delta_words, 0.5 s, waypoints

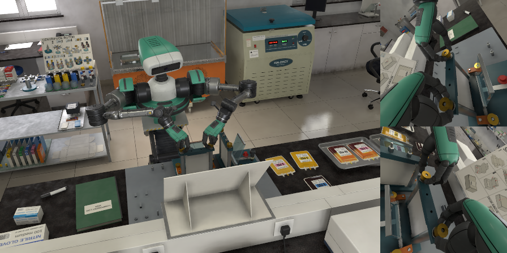R -82 959 1349, 0 100 1, 86 1 -52, 21, tips 14 30 124, 24 66 125, 7 65 124, -10 41 58, -21 40 53. L 66 960 1380, 1 100 1, 82 -1 57, 21, tips 16 -29 124, 23 -65 125, 6 -65 125, -10 -41 59, -21 -40 54. Base. Camera 1187, -2 52 85, 100 4 0

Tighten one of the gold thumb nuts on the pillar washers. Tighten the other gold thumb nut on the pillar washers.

R right 1 cw 52 close 15t500501500i500499500m500499500r500500499l500500499 L right 0 cw 53 tipleft 1 close 15t499499500i500501500m500501500r500499499l500500499 B500500500
